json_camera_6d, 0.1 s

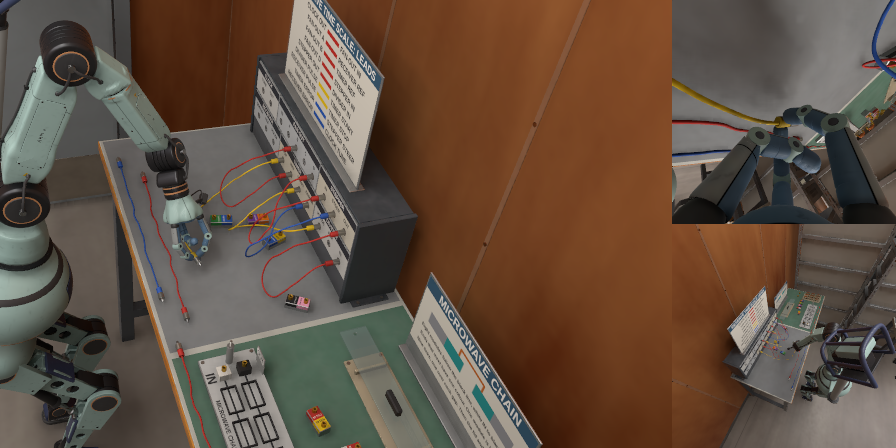R -345 75 1866, 21 94 27, 54 12 -83, 18, tips 0 29 101, 11 1 142, -11 2 143. Base. Camera 1418, 16 -72 -68
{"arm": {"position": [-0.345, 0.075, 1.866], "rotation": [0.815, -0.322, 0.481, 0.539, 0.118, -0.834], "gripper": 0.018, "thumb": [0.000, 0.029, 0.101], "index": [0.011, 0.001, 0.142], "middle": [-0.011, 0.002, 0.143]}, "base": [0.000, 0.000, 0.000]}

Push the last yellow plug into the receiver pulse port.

{"arm": {"position": [-0.335, 0.032, 1.847], "rotation": [0.765, -0.420, 0.488, 0.574, 0.104, -0.812], "gripper": 0.003, "thumb": [0.000, 0.028, 0.101], "index": [-0.009, -0.001, 0.131], "middle": [0.008, -0.001, 0.132]}, "base": [0.000, 0.000, 0.000]}
